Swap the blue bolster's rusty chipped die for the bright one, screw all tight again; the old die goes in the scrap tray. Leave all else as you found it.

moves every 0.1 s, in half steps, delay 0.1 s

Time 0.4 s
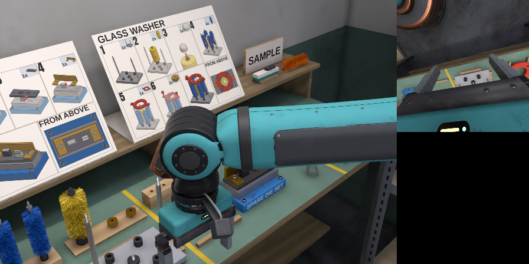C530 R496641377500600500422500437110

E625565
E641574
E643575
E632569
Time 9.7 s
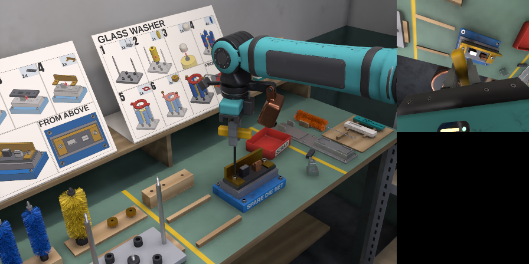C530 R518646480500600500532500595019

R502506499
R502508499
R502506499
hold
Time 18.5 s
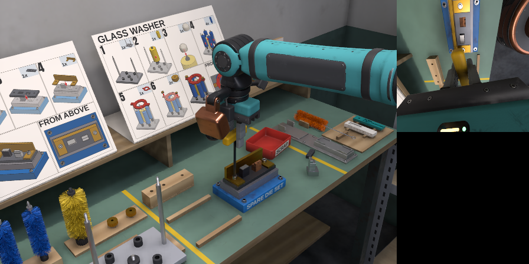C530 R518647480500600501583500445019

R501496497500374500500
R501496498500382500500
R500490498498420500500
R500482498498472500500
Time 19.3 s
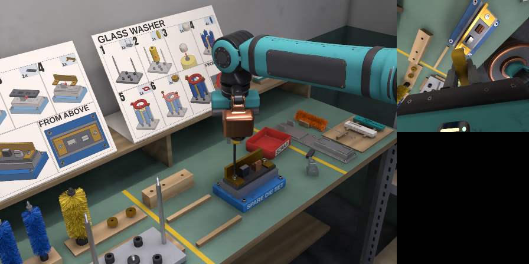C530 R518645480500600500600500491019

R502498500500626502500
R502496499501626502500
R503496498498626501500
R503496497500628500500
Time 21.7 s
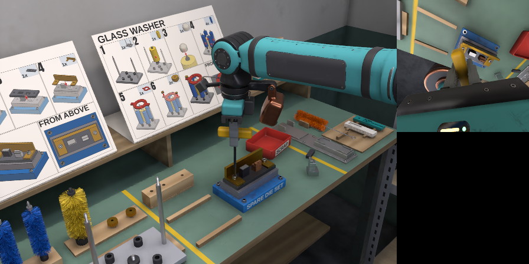C530 R518646480500600501528499596019

hold
hold
hold
R502498499500454500500
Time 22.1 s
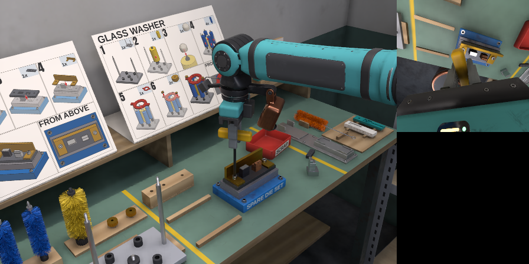C530 R518647480500600500534500594019

R502498499500408500500
R501498498500378500500
R502498498500374500500
R502496498502374500500
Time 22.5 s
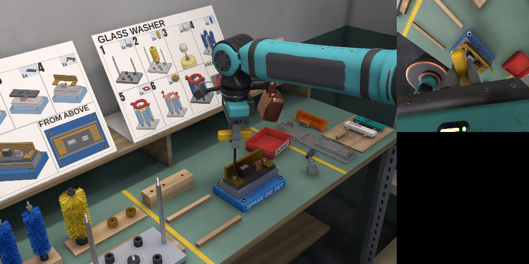C530 R518647480500600500478500598019

R503496499500374500500
R503496499502374501500
R501496499501372501500
R503496498501372502500
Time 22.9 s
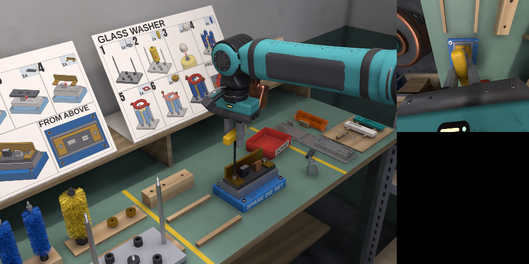C530 R518647480500600500414500551019

R502496499501374502500
R502496500500374500500
R502496500500374500500
R502496498502374500500
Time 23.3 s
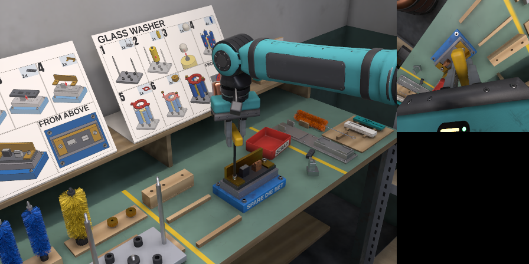C530 R518647480500600500404500471019

R503496499501374503500
R501496498501374503500
R500496500500372500500
R500496500500372500500
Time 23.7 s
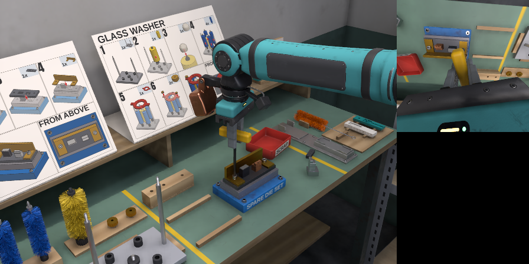C530 R519647480500600500456500410019

R502496499500374500500
R502496500498374502500
R502496500500374502500
R501496498500374500500
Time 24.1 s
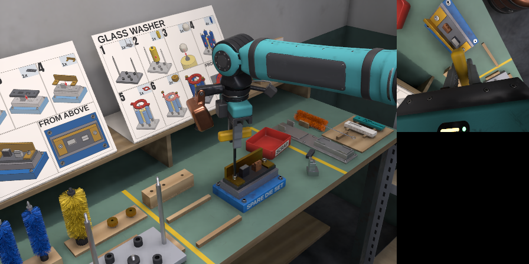C530 R518647480500600501526500403019

R501496498500374500500
R501496498500374500500
R502496499498372501500
R502496499500372500500
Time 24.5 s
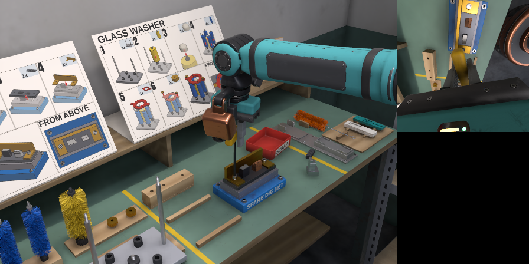C530 R518647480500600501588501453019

R499496498499380498500
R500490498500422498500
R500482498500474500500
R502482499500540500500
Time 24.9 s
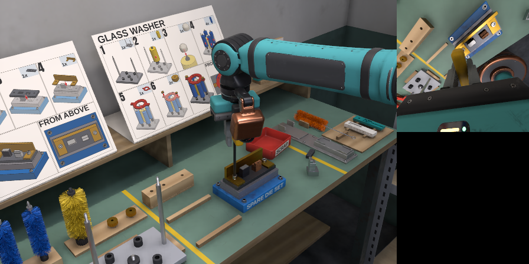C530 R518646480500600500597500526019

R502490499499590502500
R502498500500620500500
R502498498500626502500
R502496498500626500500
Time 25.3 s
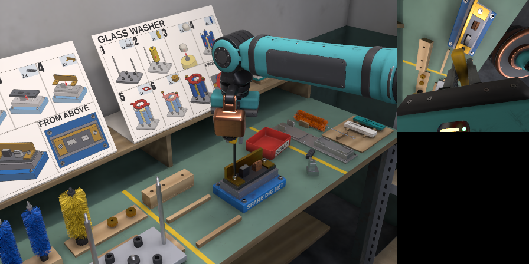C530 R518645480500600500595500470019

R502496499498626501500
R502498499498628501500
R503498500501628501500
R502496497502626501500
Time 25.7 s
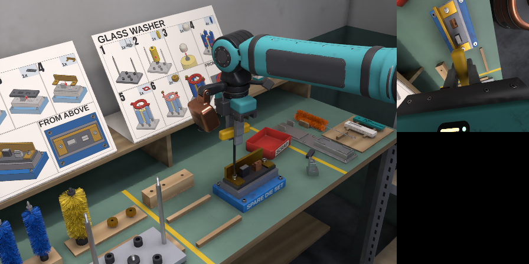C530 R518645480500600499543500410019

R503496499500626500500
R502498498500626500500
R502498500500628500500
R501498498500628500500
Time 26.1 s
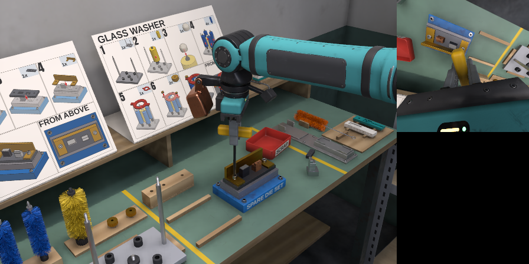C530 R518645480500600500463500407019

R501496497500628500500
R502496499500626500500
R501496498500626500500
R501498498500626500500
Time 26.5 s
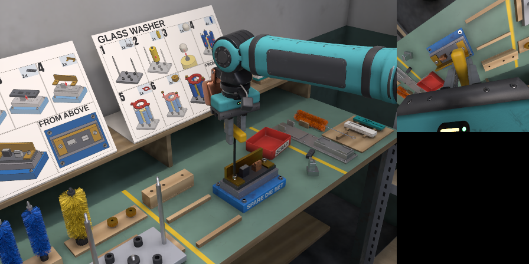C530 R518645480500600500407500464019

R501498498500628500500
R502498498500628500500
R502496500500628500500
R502498499499626498500
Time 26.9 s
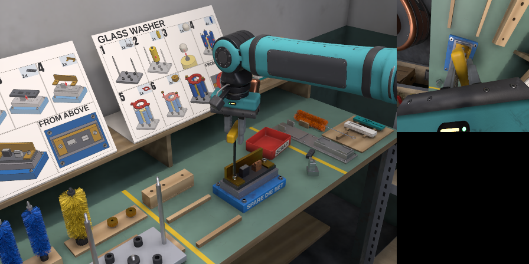C530 R518645480499600500410499544019

R502498499499626498500
R501500499500626500500
R501498498500628500500
R501498498500628500500
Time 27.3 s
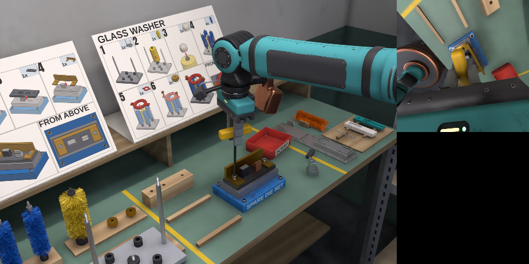C530 R518645480500600501471499596019

R500500500498620500500
R502506500500578500500
R502510500500530500500
hold
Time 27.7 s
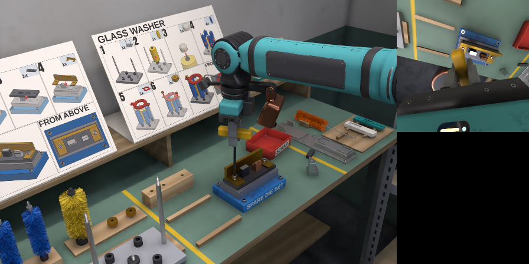C530 R518646480500600500535500594019

hold
hold
R502498499500456500500
R502498499500410500500
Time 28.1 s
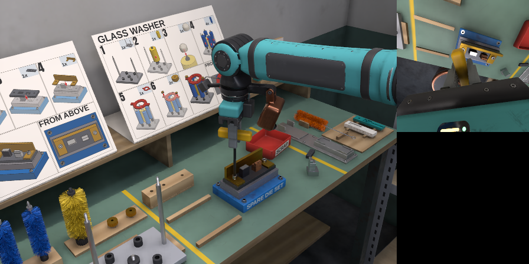C530 R518647480500600500533500594019

R502498499500378500500
R502496498500374500500
R502496498500374500500
R503496499500374500500
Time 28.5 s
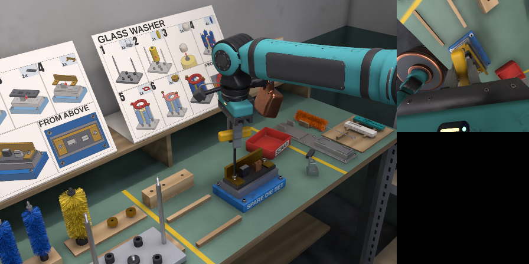C530 R518647480500600500460500591019

R503496499502374501500
R503496497502374501500
R503496498501374502500
R502496499500374500500
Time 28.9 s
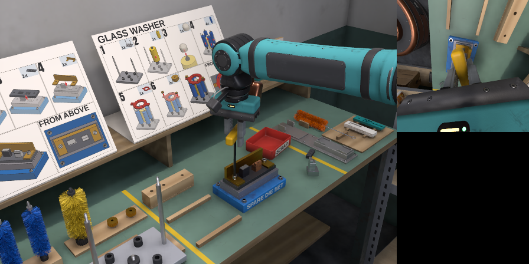C530 R518647480500600500409500542019

R502496500500374500500
R502496500500372500500
R502496498500372502500
R503496499499374502500
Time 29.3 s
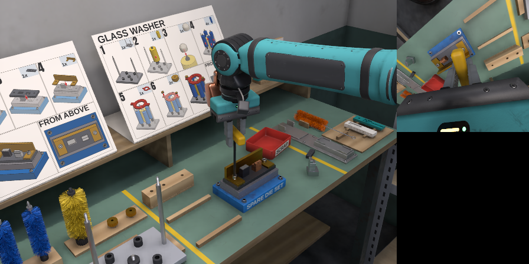C530 R518647480500600500412500453019

R501496498500374500500
R501496499500374500500
R502496499500374500500
R502496499498374501500
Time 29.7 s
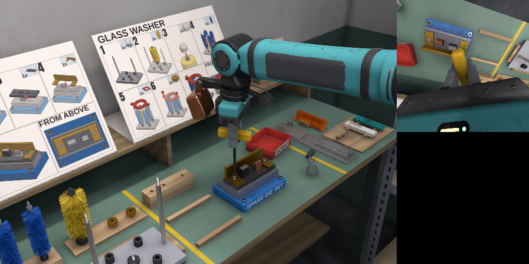C530 R518647480501600501474501403019

R502496500498374500500
R502496500500372500500
R502496499500372500500
R501496498500374500500
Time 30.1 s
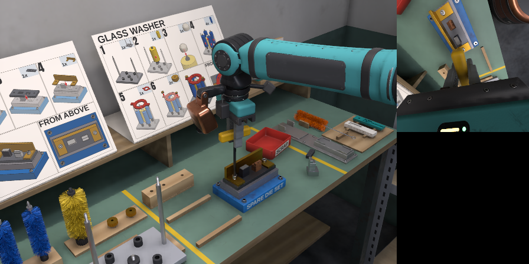C530 R518647480500600500553500415019

R501496498500374500500
R502496499499374498500
R502496499500374500500
R501494498500382500500
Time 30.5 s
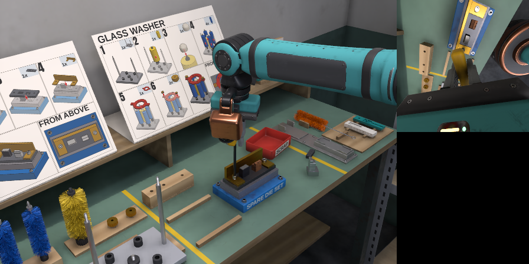C530 R518646480500600501598500481019

R500488498500420500500
R500482498498472498500
R500484498498540500500
R502492500500590500500
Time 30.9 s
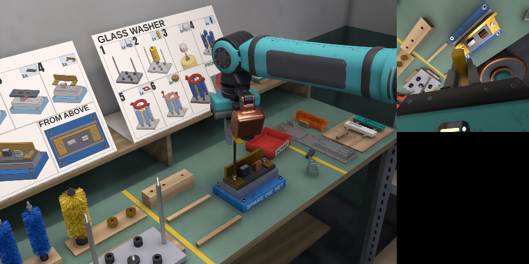C530 R518645480500600500598500522019

R502496500500618500500
R502498498500626502500
R502498498500626502500
R504498498501626502500
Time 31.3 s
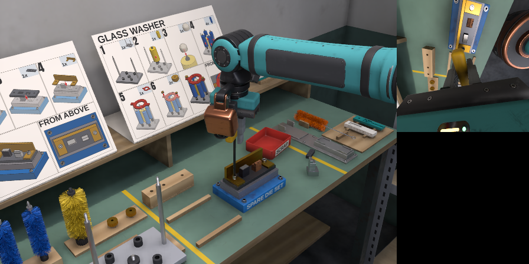C530 R518645480500600500587500450019

R502496499500626500500
R503496500500628500500
R501496498500628500500
R503498499500628500500
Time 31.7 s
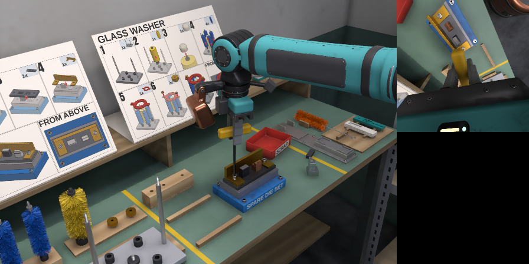C530 R518644480500600500523500403019

R502498498500626502500
R502498498500626502500
R501496498500626500500
R502496499500628500500
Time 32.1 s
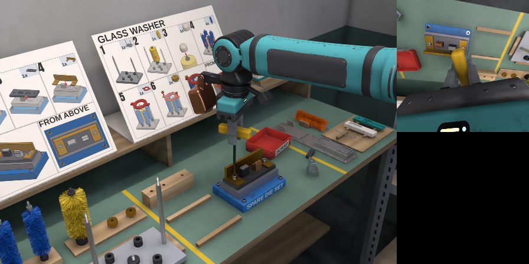C530 R518644480499600500444499417019

R502498499502628499500
R501498498501628498500
R501496498500626500500
R500496498500626500500
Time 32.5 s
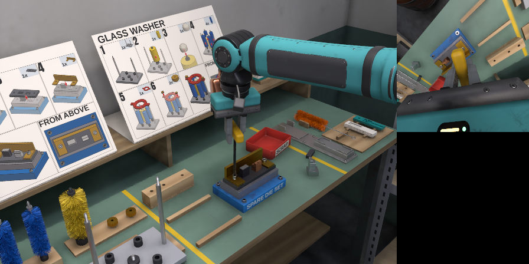C530 R518644480500600500401500485019

R502496498500626500500
R502498498500628500500
R502498499500628500500
R502498499500628500500
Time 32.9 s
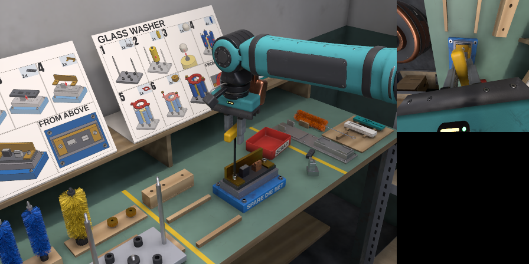C530 R518644480500600501422499562019

R501498499500626500500
R501500498499626502500
R502500501499626502500
R502500500498620500500
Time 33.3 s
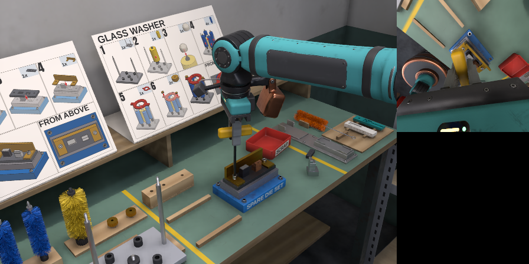C530 R518645480500600501482499598019

R502504500498578500500
R500510498500532500500
R502508499500502500500
hold
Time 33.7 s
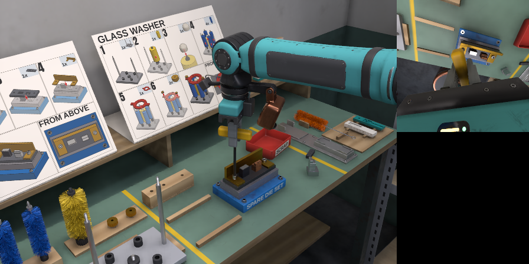C530 R518646480500600500536500593019

R502498499
hold
R501498497500502500500
hold
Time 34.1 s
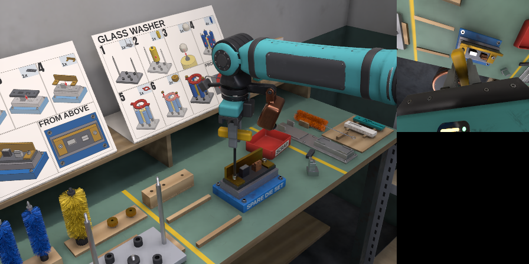C530 R518646480500600500535500594019

hold
R502498499500454500500
R502496499500408500500
R502496499500378500500
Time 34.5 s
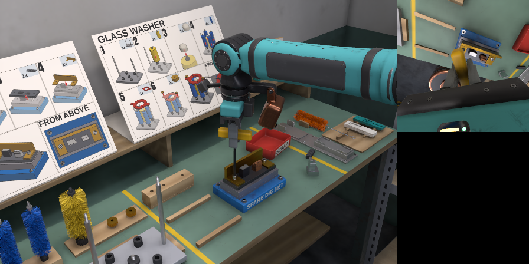C530 R518646480500600500520500598019

R502496498500374500500
R502496498500374500500
R503496499502374501500
R503496499502374501500
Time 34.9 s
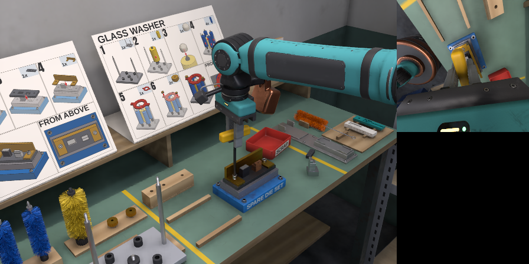C530 R518646480500600500443500582019

R501496498502374501500
R502496499500374500500
R502496499500372500500
R502496500500372502500
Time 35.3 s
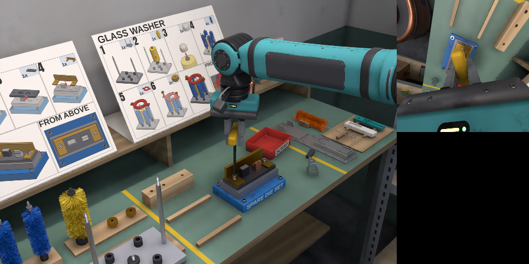C530 R518646480500600500403500524019

R502496498500374502500
R502496498500374502500
R503496499500374500500
R503496499499374502500
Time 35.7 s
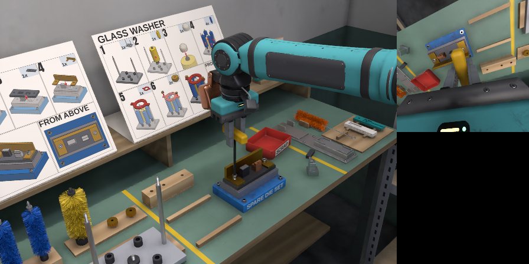C530 R518646480500600500422500437019

R501496499499374501500
R502496499500374500500
R501496497500372500500
R502496500500372502500
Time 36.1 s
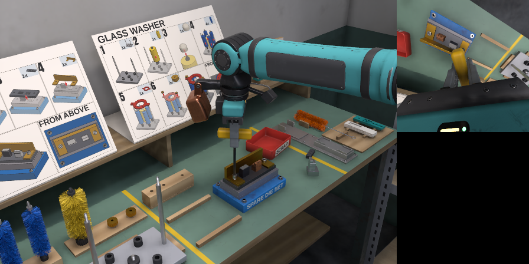C530 R518646480500600500483500401019

R502496500498374502500
R500496500498374500500
R501496498500374500500
R501496498500372500500
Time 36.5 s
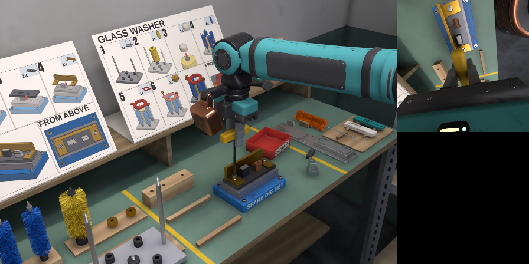C530 R518646480500600500568500427019

R502496499500374500500
R502496499500374500500
R501496497500382500500
R502490498500420500500
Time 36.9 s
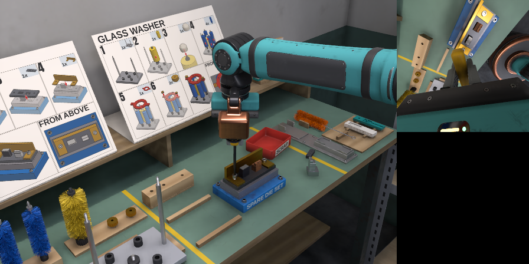C530 R518646480500600500600500500019

R500482498500472500500
R500482498498540500500
R500490498498590500500
R502498500500620500500
